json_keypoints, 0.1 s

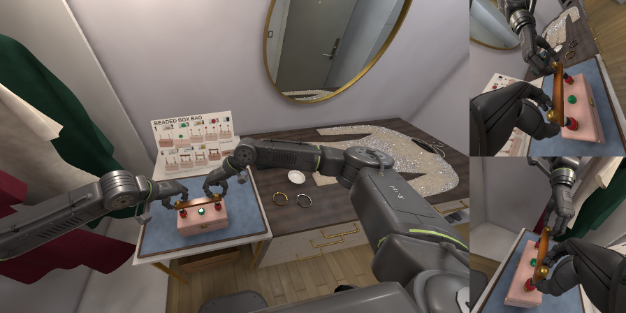R 438 -3 1052, -22 5 -97, 25 97 0, 29, tips 12 18 104, 20 61 105, 5 60 105, -9 34 55, -18 33 50. L 430 130 1052, 3 2 -100, -58 82 0, 30, tips 13 -18 104, 20 -61 105, 6 -61 105, -8 -34 55, -18 -33 50. Base. Camera 134 -14 1538, 70 -12 -71, -17 -98 0
{"right": {"points": [464.5, -9.1, 1168.9, 432.1, -26.7, 1052.1, 444.4, 21.3, 1051.9], "thumb": [12.2, 18.4, 104.2], "index": [19.6, 60.7, 105.2], "middle": [5.3, 60.3, 104.8], "ring": [-8.6, 33.8, 55.0], "little": [-18.3, 32.8, 49.8]}, "left": {"points": [427.2, 127.8, 1172.2, 415.9, 150.4, 1052.3, 444.9, 109.4, 1052.3], "thumb": [12.5, -17.9, 104.2], "index": [19.6, -60.9, 105.3], "middle": [5.6, -60.6, 105.2], "ring": [-7.9, -33.8, 54.9], "little": [-17.8, -32.7, 49.7]}, "base": [0.0, 0.0, 0.000]}

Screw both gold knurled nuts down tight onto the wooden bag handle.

{"right": {"points": [456.5, 0.4, 1170.6, 439.9, -22.0, 1052.1, 435.1, 19.0, 1052.2], "thumb": [12.2, 22.6, 104.2], "index": [19.6, 55.7, 105.2], "middle": [5.3, 56.2, 104.8], "ring": [-8.6, 33.8, 55.2], "little": [-18.1, 32.9, 49.9]}, "left": {"points": [431.8, 132.9, 1172.0, 414.2, 143.6, 1051.9, 445.9, 116.7, 1052.1], "thumb": [12.5, -21.9, 104.2], "index": [19.6, -55.7, 105.4], "middle": [5.6, -55.4, 105.3], "little": [-17.3, -32.5, 49.2]}, "base": [0.0, 0.1, 0.000]}
